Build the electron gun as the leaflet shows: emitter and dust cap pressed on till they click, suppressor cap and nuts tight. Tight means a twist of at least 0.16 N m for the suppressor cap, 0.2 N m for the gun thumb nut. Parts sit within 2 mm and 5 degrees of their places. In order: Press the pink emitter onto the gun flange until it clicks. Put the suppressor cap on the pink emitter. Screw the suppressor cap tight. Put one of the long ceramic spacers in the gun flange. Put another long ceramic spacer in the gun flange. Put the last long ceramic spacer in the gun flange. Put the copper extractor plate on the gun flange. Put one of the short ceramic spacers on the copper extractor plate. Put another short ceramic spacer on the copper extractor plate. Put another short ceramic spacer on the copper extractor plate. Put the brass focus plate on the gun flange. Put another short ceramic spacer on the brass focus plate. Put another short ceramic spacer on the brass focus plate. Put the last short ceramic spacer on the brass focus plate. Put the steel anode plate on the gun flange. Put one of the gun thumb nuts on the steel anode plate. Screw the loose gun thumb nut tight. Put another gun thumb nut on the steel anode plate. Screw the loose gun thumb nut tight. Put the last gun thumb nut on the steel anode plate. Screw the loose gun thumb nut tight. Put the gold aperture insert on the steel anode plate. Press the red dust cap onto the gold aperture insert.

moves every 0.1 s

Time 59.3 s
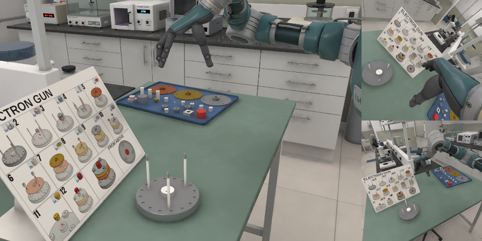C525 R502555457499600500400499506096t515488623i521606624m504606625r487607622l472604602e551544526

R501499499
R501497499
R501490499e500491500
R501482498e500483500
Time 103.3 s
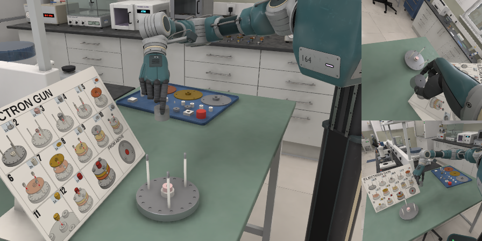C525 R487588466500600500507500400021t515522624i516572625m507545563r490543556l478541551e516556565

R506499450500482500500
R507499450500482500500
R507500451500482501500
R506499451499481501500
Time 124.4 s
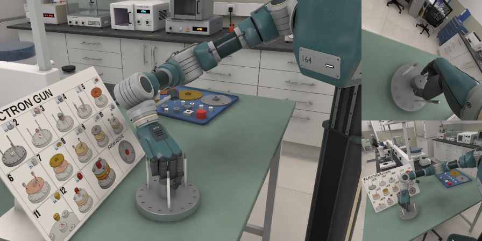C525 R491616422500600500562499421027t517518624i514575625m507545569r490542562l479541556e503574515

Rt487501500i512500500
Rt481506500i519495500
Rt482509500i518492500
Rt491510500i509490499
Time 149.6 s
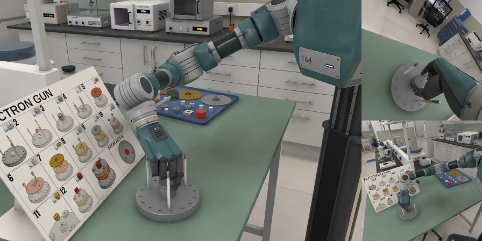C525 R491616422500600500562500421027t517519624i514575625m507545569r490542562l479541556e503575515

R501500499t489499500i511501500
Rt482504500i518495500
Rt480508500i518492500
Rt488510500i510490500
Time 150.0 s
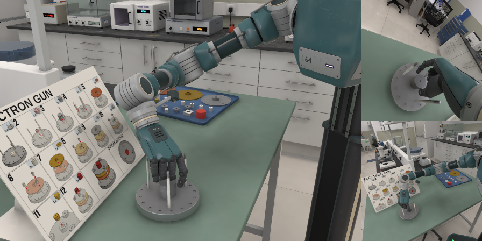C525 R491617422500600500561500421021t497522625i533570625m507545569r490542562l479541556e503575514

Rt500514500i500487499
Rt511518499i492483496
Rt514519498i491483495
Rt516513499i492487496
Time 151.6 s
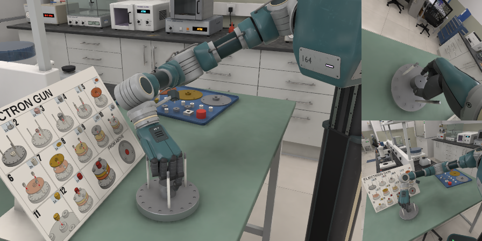C525 R491616422500600500562500421028t517518624i515575625m507545569r490542562l479541556e503575515

Rt484502500i515498500
Rt480507500i519493500
Rt484510500i514491500
Rt496512500i505489499
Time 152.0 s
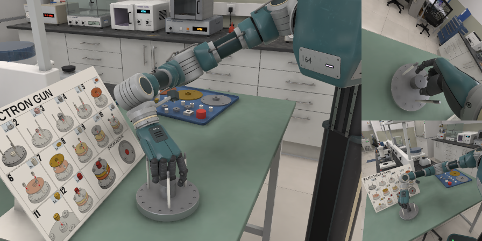C525 R491617422500600500561500421018t495524625i535568626m507545569r490542562l479541556e503575514

Rt507517499i494485497
Rt513519498i490482495
Rt516513499i492487496
Ri492487496
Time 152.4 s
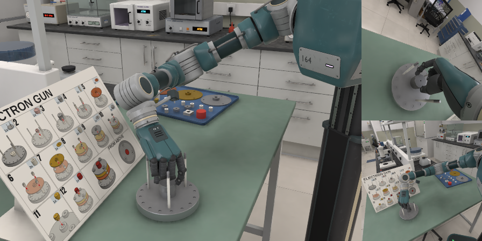C525 R490616422500600500561500421011t499528625i532563625m507545569r490542562l479541556e503574515

Rt516512498i491488495
Rt516514497i491488495
Rt516516496i491488495
Rt515518495i491487495
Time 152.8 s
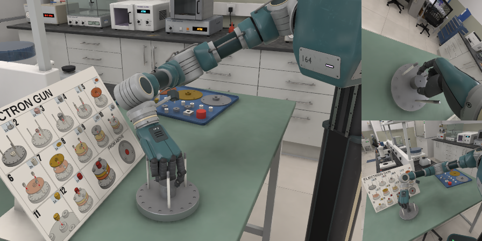C525 R491616422500600500562500421019t507523625i525567625m507545569r490542562l479541556e503574514

Rt514519494i492485495
Rt512520494i493484495
Rt510521494
R501500500t502500499i496502500
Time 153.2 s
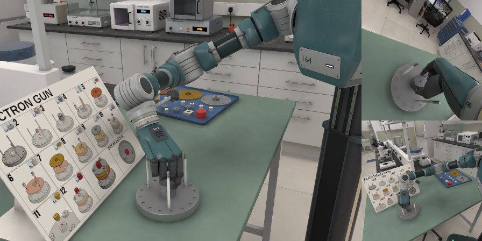C525 R491616422500600500562499421021t519522625i515570625m507545569r490542562l479541556e503575514

Rt500497499i499505500
Rt498495500i499506500
Rt494497500i505504500
Rt486500500i512500500
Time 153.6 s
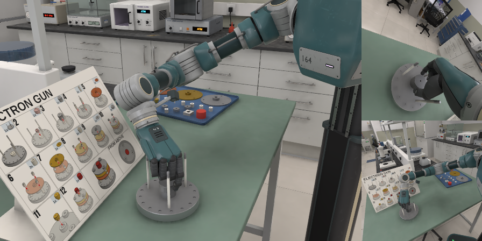C525 R491617422500600500561500421028t515517624i516576625m507545569r490542562l479541556e503575514

Rt480505500i518495500
Rt481509500i517491500
Rt491511500i509490500
Rt504515500i499486498
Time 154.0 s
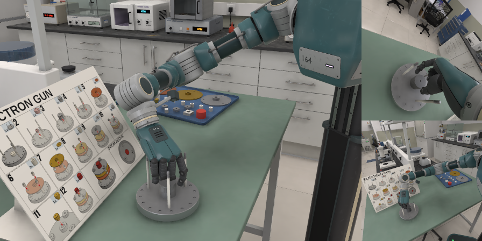C525 R491617422500600500561500421015t495526625i535566625m507545569r490542562l479541556e503575514

Rt512518499i491483496
Rt517514500i491486496
Rt516513499
Rt516513498i492487495
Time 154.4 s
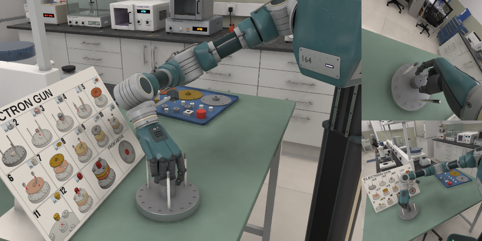C525 R490616422500600500561500421013t500526625i532564625m507545569r490542562l479541556e503574515

Rt515514497i491487495
Rt515515496i490487495
Rt516517496i490487495
Rt515518495i491486495
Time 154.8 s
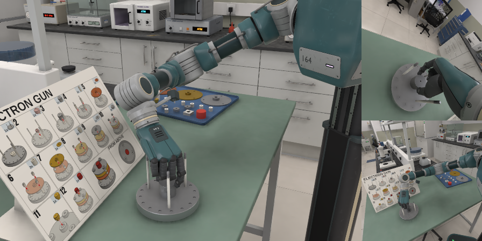C525 R491617422500600500562499421020t509522625i523568626m507545569r490542562l479541556e503575514

Rt513520494
Rt511521494i496483495
Rt503501499i495501500
Rt500498499i496504500
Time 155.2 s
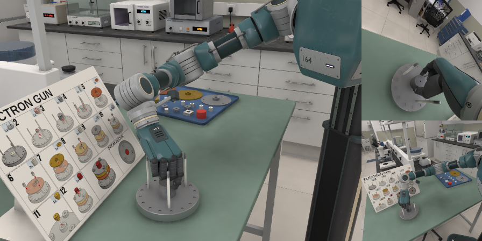C525 R491617422500600500562499421022t519521625i515572626m507545569r490542562l479541556e503575514

Rt499495500i498505500
Rt496496500i501504500
Rt489499500i509501500
Rt482504500i517497500
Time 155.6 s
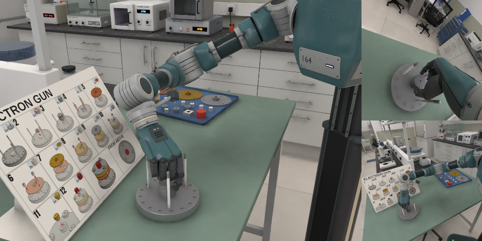C525 R491617422500600500561500421028t511517625i519576626m507545569r490542562l479541556e503575514

Rt480508500i519492500
Rt487510500i513491500
Rt498513500i502488499
Rt509517499i493484496
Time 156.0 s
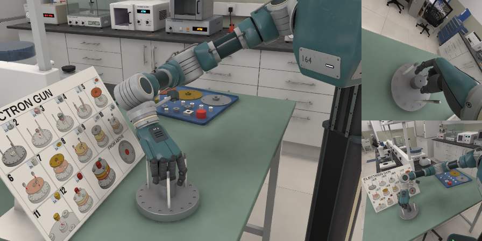C525 R490617422500600500561500421012t496527625i534564625m507545569r490542562l479541556e503575514

Rt514519498i490482495
Rt516513499i492487496
Rt517512499i492488496
Rt517512498i491488495
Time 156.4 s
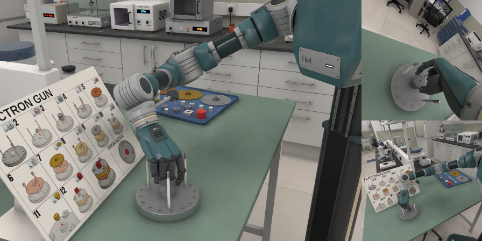C525 R490616422500600500561499421013t500526625i531564626m507545569r490542562l479541556e503575514

Rt517514497i491488495
Rt516516496i491487495
Rt516517495i492486495
Rt515518495i493485495
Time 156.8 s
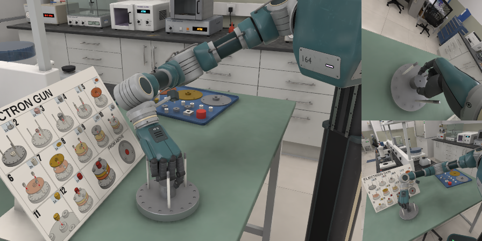C525 R491616422500600499562499421020t509522625i522569626m507545569r490542562l479541556e503575514

Rt514520494i494484495
hold
Rt504499499i496503500
Rt501496499i498506500
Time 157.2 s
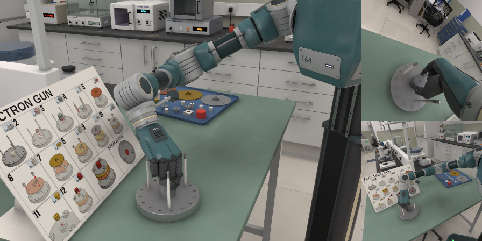C525 R490617422500600499562499421022t517521624i514572625m507545569r490542562l479541556e503575514

Rt500495500i500506500
Rt494497500i506503500
Rt486501500i514498500
Rt480507500i519493500
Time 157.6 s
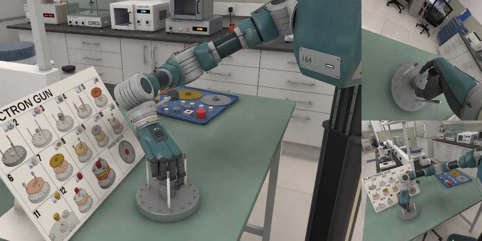C525 R491617422500600500561500421027t508518624i524575626m507545569r490542562l479541556e503575515

Rt482509500i516492500
Rt493511500i506490499
Rt505515500i496486498
Rt513519498i490482495
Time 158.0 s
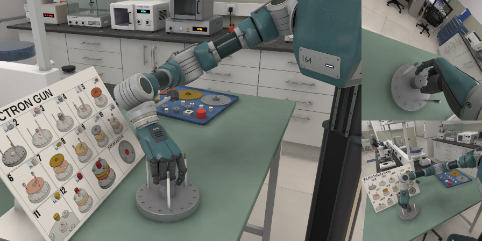C525 R490617422500600500561500421011t496528625i533563625m507545569r490542562l479541556e503575515

Rt516514499i492487496
Rt516513499
Rt516512499i492488496
Rt516514497i491488495
